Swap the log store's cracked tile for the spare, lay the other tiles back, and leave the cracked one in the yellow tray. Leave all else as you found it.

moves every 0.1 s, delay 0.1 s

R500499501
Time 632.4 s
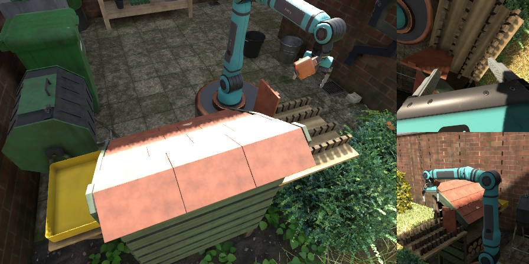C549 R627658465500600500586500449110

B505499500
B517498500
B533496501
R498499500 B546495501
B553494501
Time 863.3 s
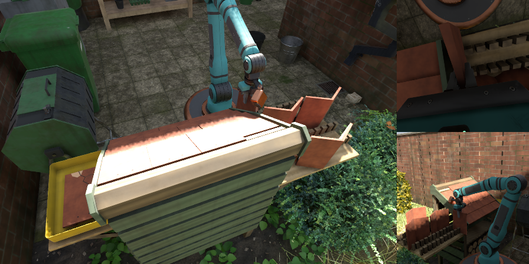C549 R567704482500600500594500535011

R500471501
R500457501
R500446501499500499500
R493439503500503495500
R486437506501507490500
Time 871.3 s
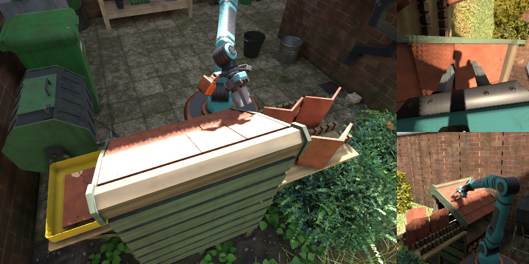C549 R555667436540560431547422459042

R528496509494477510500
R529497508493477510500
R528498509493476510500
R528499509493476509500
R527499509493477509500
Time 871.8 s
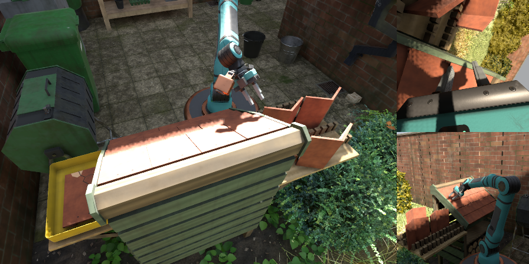C549 R568666440554562443570429490042

R527499509494477509500
R526500510494477509500
R525501510494477509500
R525502510493477509500
R525502510494476509500
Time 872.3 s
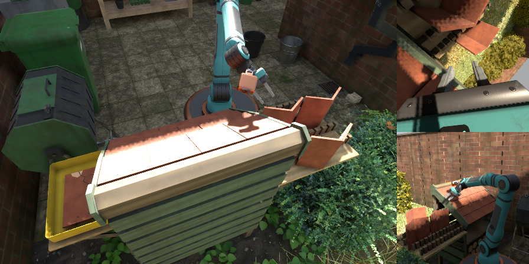C549 R581666444563566459577442526042

R524502510494476509500
R523503510494477509500
R523502511494477509500
R522503511494477509500
R522503510494476509500
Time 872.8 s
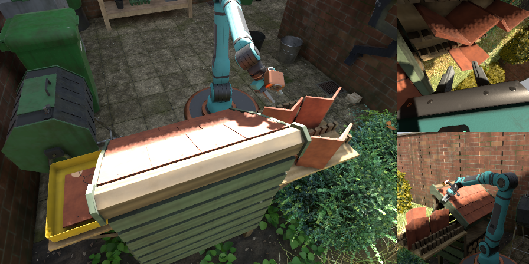C549 R592668449565573477568459561042

R521502510494476509500
R520502510495476509500
R520502510495477509500
R520502510494477508500
R519502511494476508500
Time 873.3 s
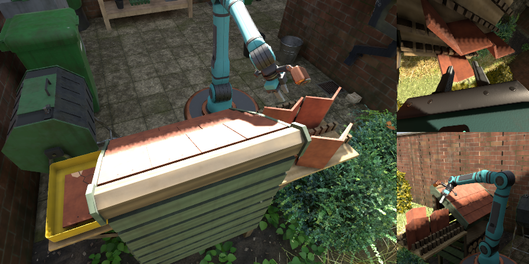C549 R602670453558581494544475586042

R518502510494476508500
R518503509495476509500
R517503510494477509500
R517503509494477508500
R516503509494477508500
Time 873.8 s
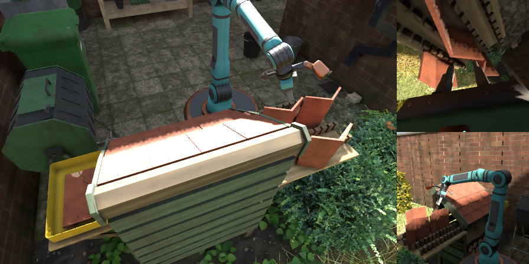C549 R611672457545589506509489599042

R516504508494477508500
R516505508494476509500
R515505508494476509500
R515505508494477509500
R514506508494477508500
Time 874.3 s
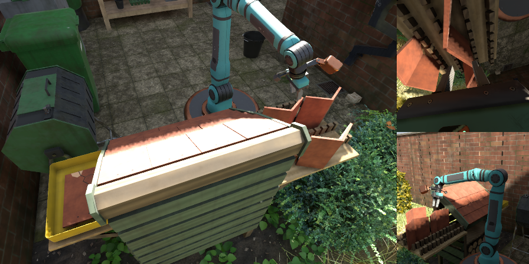C549 R618674461528595511470498595042

R514507507493477508500
R514507507493477508500
R515509506493477509500
R515510506494477508500
R512511505495481507500
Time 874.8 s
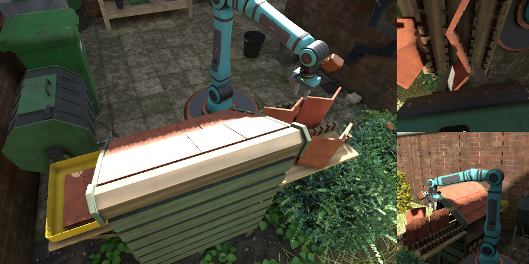C549 R625679464510599507436501577042

R508510504496486505500
R505510503497491503500
R503509503498494502500
R501506502
hold
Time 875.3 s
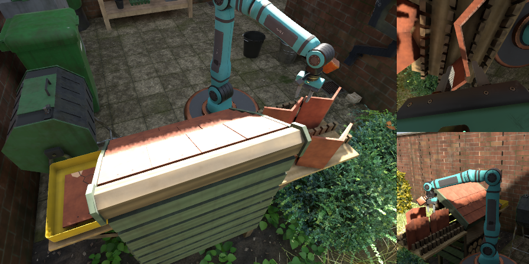C549 R629684465502600502422500563042

hold
hold
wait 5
R498502504500501500500
R496506506500502500500
R496517505500502500500
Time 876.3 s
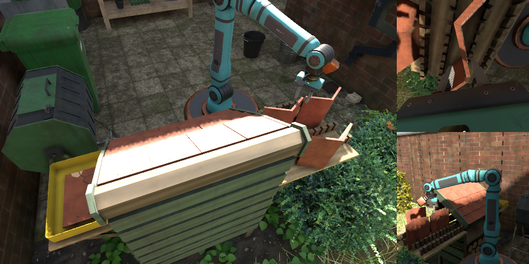C549 R629685465502600503423500563042

R498526503500501500494
R499530501
R500527501500500500492
R500518502
R500510502
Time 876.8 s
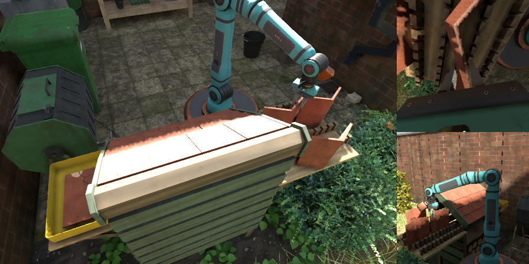C549 R628696466502600503424500565028

hold
hold
hold
R499499501500500500494
hold
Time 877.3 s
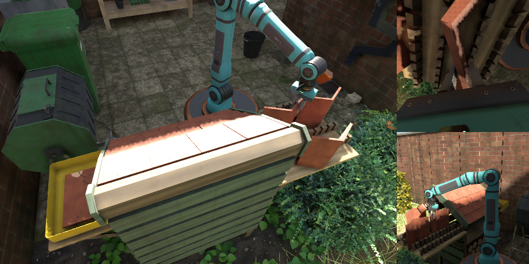C549 R628699466502600503424500565028

hold
hold
R500498501500500500478
hold
hold
hold
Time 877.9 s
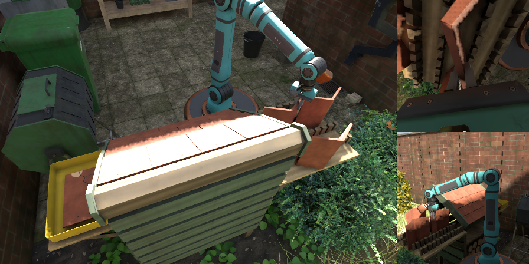C549 R628699466502600503424500565011

R500498501500500500500
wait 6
R494491494504500496500
R487484487509500492500
R480478479513500488500
R477477475514500487500
